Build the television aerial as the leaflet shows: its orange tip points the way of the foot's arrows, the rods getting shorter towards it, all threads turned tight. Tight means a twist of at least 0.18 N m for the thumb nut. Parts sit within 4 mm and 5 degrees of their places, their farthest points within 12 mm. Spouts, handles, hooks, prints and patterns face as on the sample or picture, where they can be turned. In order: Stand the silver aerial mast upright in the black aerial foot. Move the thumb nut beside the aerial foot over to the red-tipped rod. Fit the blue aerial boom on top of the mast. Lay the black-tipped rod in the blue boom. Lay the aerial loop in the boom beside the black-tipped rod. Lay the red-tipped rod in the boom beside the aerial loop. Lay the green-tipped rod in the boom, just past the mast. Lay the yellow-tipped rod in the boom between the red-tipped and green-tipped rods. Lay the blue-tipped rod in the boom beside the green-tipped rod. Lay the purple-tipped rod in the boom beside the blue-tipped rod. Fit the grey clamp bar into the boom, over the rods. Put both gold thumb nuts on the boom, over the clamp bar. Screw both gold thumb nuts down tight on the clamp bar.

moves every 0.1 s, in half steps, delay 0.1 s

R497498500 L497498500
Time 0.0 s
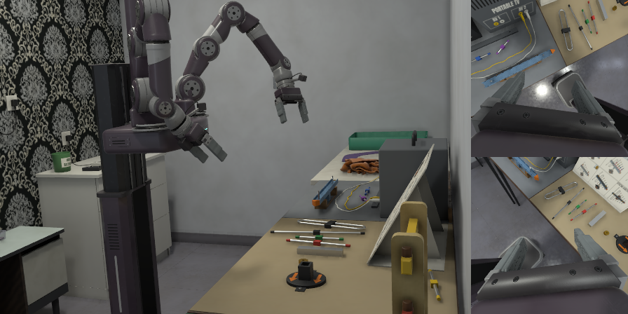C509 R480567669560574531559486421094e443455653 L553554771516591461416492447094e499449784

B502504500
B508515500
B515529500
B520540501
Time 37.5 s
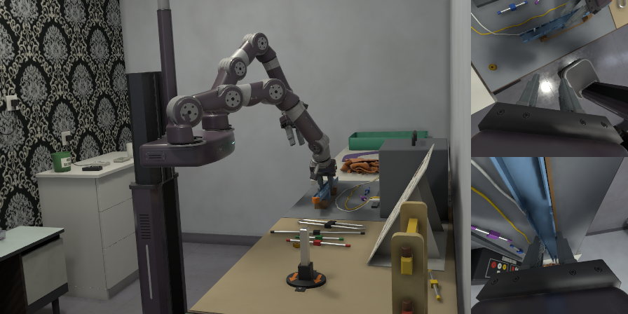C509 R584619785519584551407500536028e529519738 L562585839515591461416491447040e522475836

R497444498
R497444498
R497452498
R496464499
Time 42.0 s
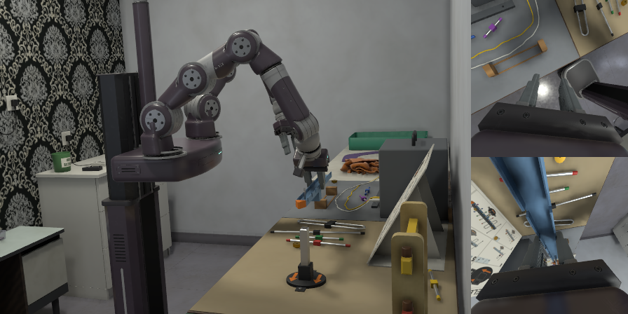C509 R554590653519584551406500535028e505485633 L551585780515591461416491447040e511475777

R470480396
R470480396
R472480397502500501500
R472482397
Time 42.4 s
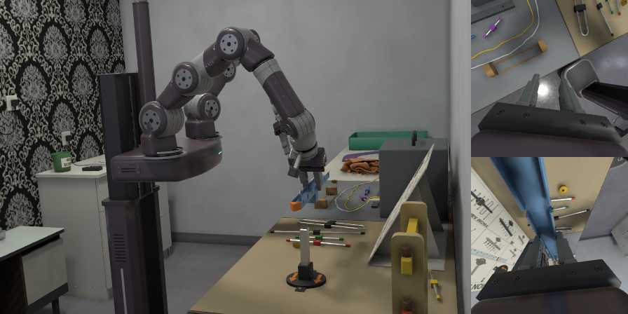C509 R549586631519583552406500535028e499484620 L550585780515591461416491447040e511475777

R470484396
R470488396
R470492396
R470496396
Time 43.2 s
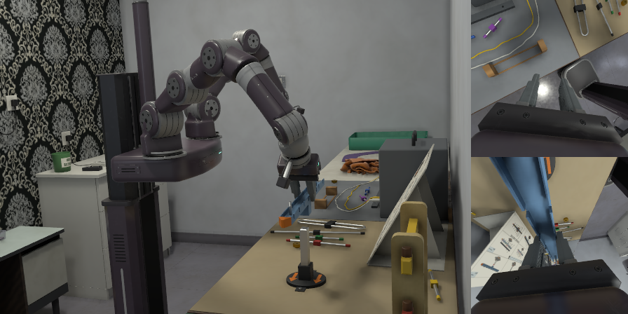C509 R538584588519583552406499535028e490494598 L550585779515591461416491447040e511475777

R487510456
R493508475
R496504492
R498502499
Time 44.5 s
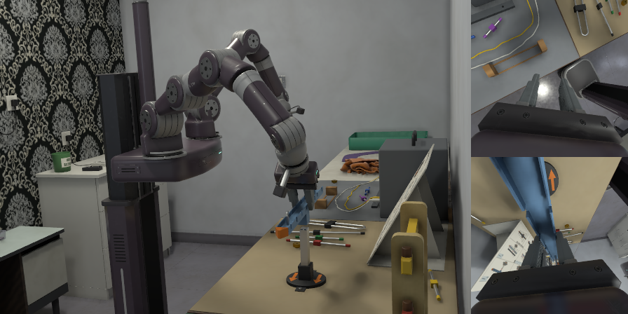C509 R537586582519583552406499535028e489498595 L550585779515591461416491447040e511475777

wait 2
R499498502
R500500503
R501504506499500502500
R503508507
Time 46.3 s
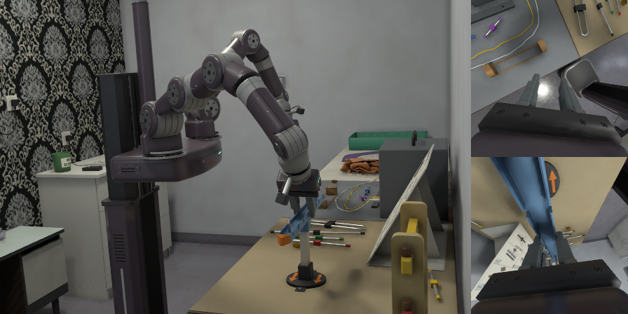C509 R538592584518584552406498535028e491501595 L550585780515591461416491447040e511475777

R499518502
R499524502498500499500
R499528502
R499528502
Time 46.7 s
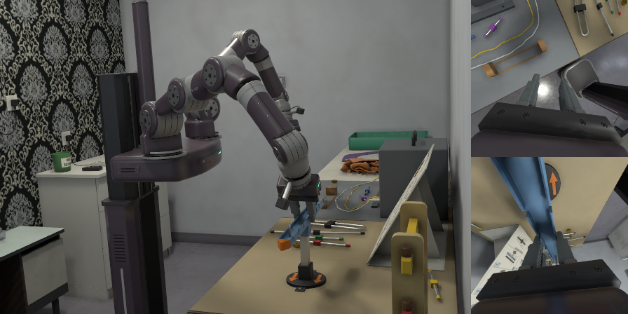C509 R538596584518584551406499535028e492504594 L550585780515591461416491447040e511475777

R500524500
R500516500
hold
R500512500
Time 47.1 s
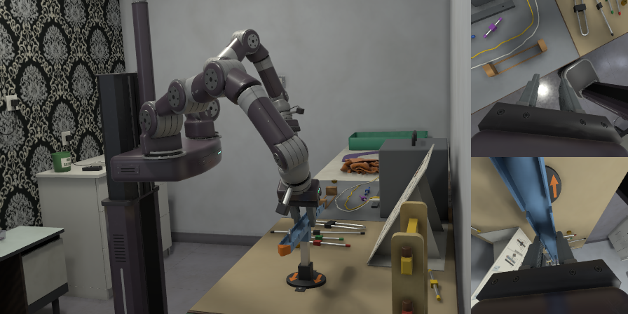C509 R538598584518584551406499535029e492505594 L550585780515591461416491447040e511475777

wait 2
R500508500
R500502500
R500498500
R500494500
R500492500
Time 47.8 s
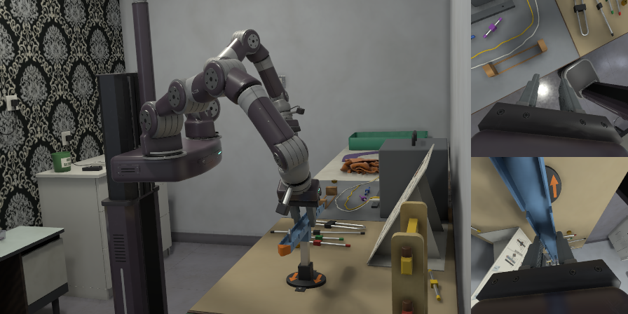C509 R538598584518584551406499535028e492505594 L550585779515591461416491447040e511475777

hold
hold
R500494500
R500498500500500500512
hold
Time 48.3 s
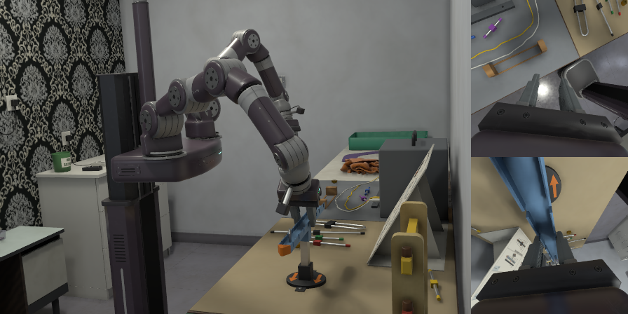C509 R538598584518584551406498535028e492505594 L550585779515591461416491447040e511475777

hold
hold
hold
hold
R497490500
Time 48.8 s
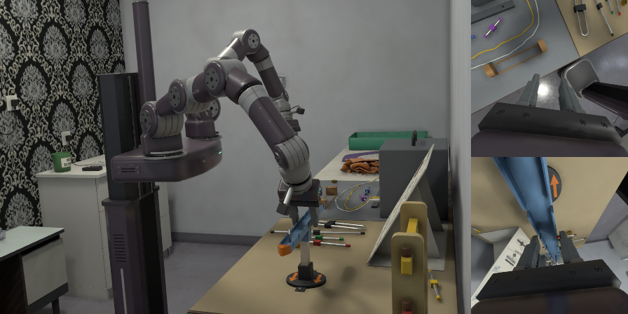C509 R538598584518584551406498535040e492505594 L550585779515591461416491447040e511475777

R497480500
R499466502
R499456504500502500500
R501452516499506502500
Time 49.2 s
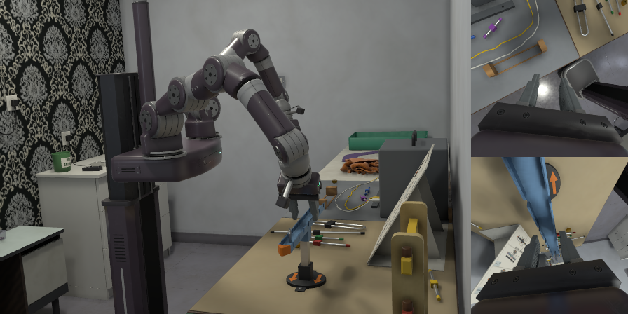C509 R538591584518584551407499535040e491500595 L550585779515591461416491447040e511475777

R505456531499510502500
R512468550496520502500
R514480566494528501500
R517490580494532501500
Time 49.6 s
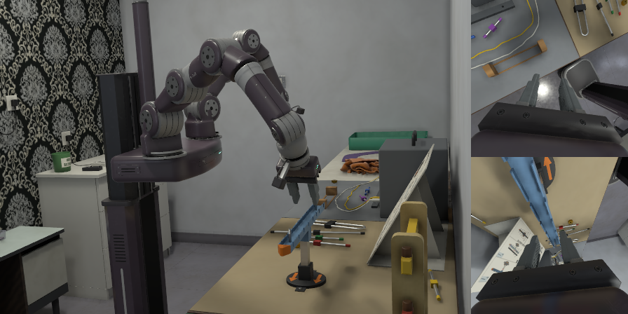C509 R540584595524586545413499549040e490488604 L550585779515591461416491447040e511475777

R517496588494536501492
R517498590494538501500
R516498589496538499500
R517502588497538498500
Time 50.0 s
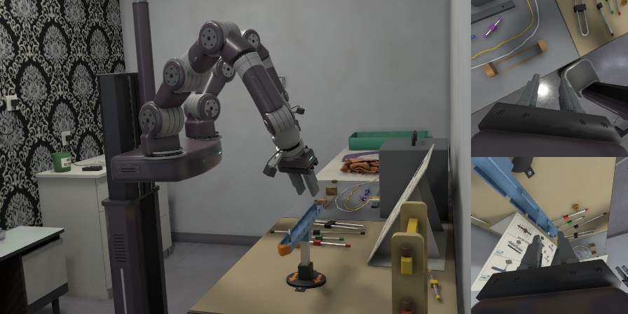C509 R544584614535588533430501571032e490478618 L550585780515591461416491447040e511475777

R518506586498538496500
R517516583499538494500e519492560
R517526580501536496500e524504556
R518536576500536493500
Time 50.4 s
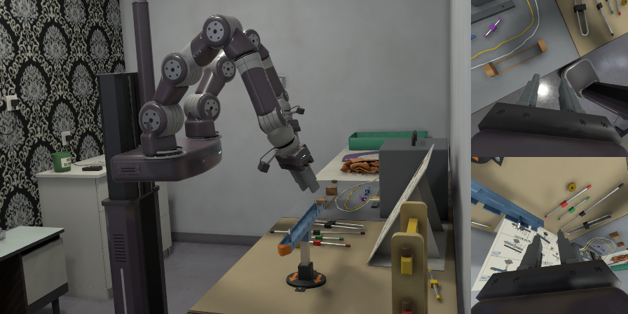C509 R548588632544587520452504588032e493475631 L550585780515591461416491447040e511475777

R517544573501538491500
R514546571502538490500
R514548571501538488500
R517548570501538488500
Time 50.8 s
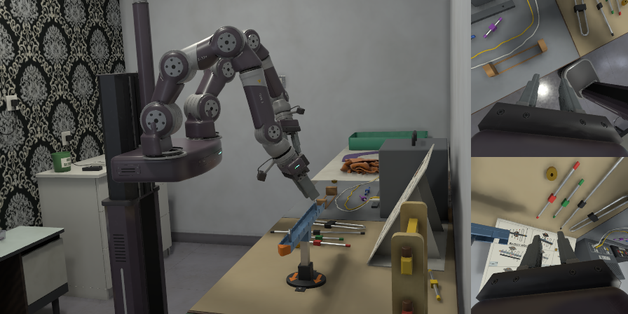C509 R550599649553584507479505598032e497485646 L550585780515591461416491447040e511475777

R517548570502538487500
R517548570503538485500
R515548569504536483500
R516546565504532483500
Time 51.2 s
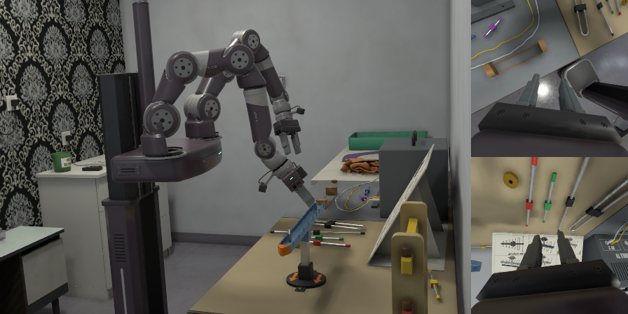C509 R553610665560579493507503600032e502497664 L551585780515591461416491447040e511475777

R514544556503528485500
R510538541502520490500
R509530526503514492500
R506518512
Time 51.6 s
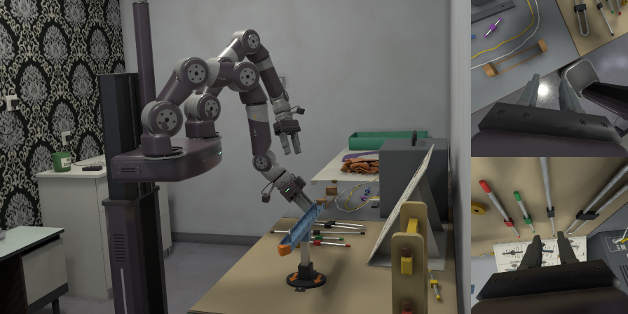C509 R556619674564575484524500597032e504508677 L551585780515591461416491447040e511475777

R503508502
R501502498
R500500500
hold
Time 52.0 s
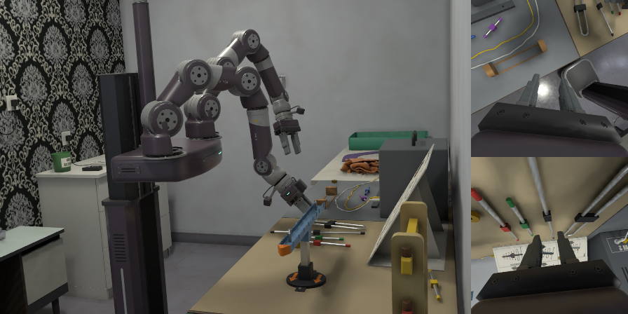C509 R556620675565575484524500597032e504510678 L550585780515591461416491447040e511475777

hold
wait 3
R498498496
hold
hold
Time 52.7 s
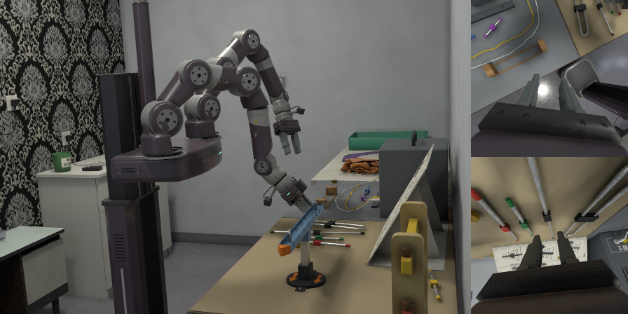C509 R556620675565575484524500597032e504510677 L551585780515591461416491447040e511475777

hold
R498508499
R498518499500502500500
R501528498
R506536499
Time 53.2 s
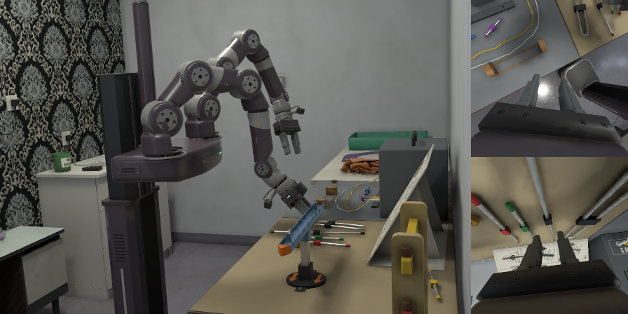C509 R557624675564575483525500597032e506513678 L550585780515591461416491447040e511475777

R504536498502500501500
R504530498
R503518500
R500508500
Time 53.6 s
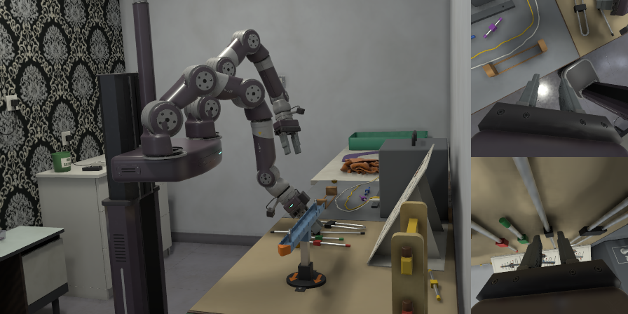C509 R558631674564575484525500597032e507520678 L551585780515591461416491447040e511475777

R498502499
hold
hold
R498498499500500500468
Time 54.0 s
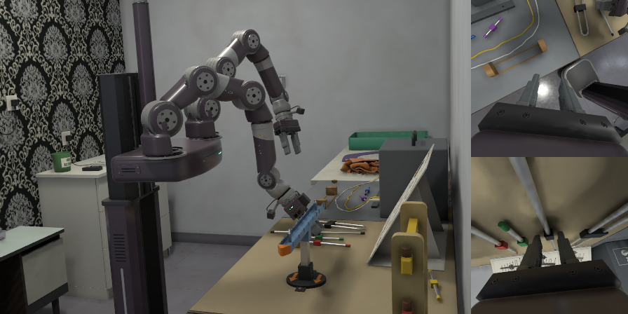C509 R558631674564575484525499597032e508520678 L550585780515591461416491447040e511475777

hold
hold
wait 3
R498490499
R498480499
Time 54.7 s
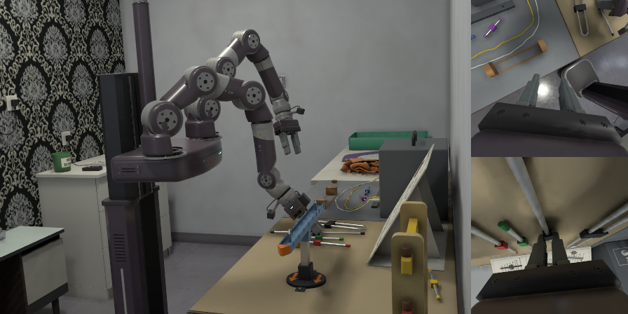C509 R558631674564575484525500597015e507520678 L551585780515591461416491447040e511475777

R496466495
R497452490
R496440475500502500500
R495432458
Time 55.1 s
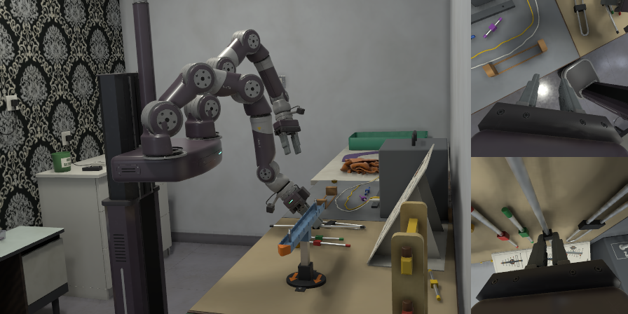C509 R558623673564575484525499597015e506510675 L551585780515591461416491447040e511475777

R494426439498504499500
R492424428498506499500
R490424420498506499500
R491424415498506499500
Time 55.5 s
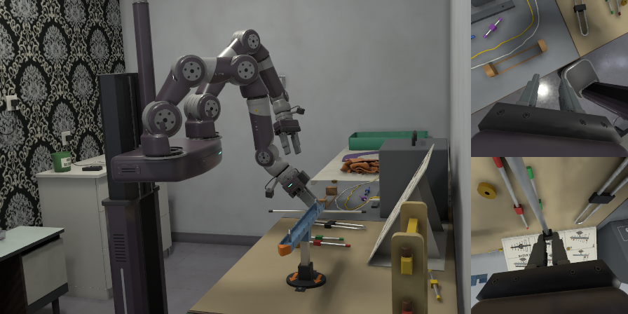C509 R557607660564575482528499596015e501495664 L551585780515591461416491447040e511475777

R489422414498506499500
R489424414498506499500
R490430410498506499500
R491440408500506500500
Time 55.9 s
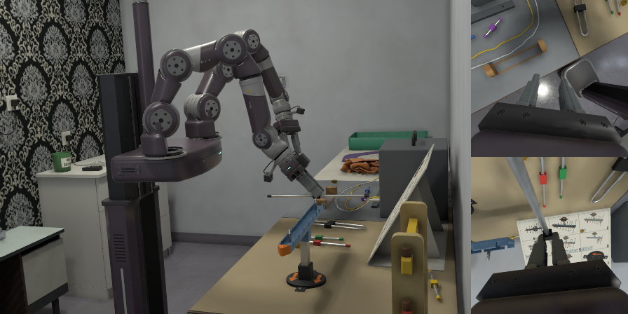C509 R555591642564574480531499595015e493482651 L550585780515591461416491447040e511475777

R490458410499506502500
R488476416497506500500
R491494433
R493506451
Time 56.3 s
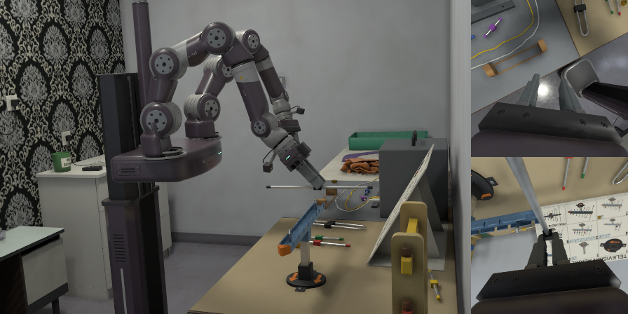C509 R554584624563575477534500594015e488478642 L551585780515591461416491447040e511475777

R495508472500502500500
R498504489
R497502498
hold
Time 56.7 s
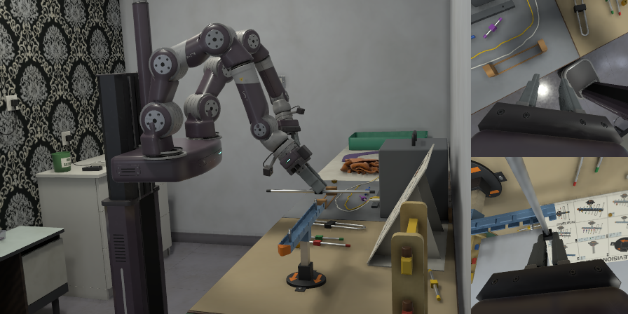C509 R554586619562575477535500594015e489480640 L551585780515591461416491447040e511475777

hold
hold
hold
R498504499
R497510500
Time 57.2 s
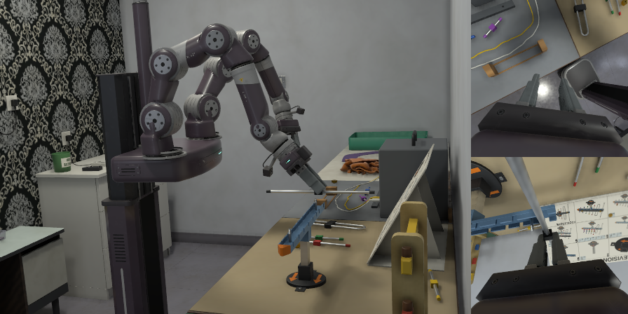C509 R553586619562575477535500594015e489480640 L550585780515591461416491447040e511475777

R494518501502500501500
R494522501503500502500
R494524501
R496522499
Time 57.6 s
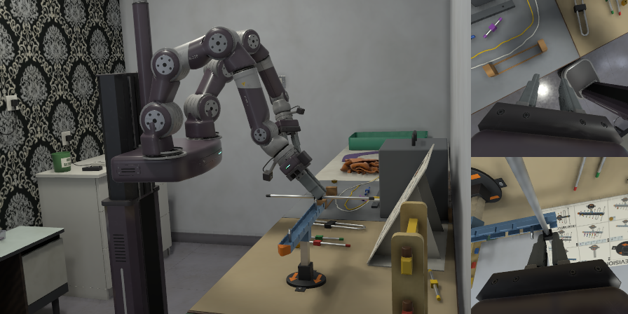C509 R553591620561576478535499594015e492483639 L551585780515591461416491447040e511475777

R496520499
R497516500
R497510500
R498506499
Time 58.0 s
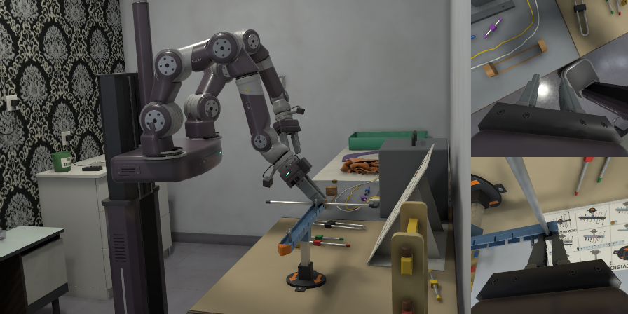C509 R553595620561576477535499594015e494486638 L551585780515591461416491447040e511475777

hold
hold
hold
R496498499502500501510
R497498498502500501506
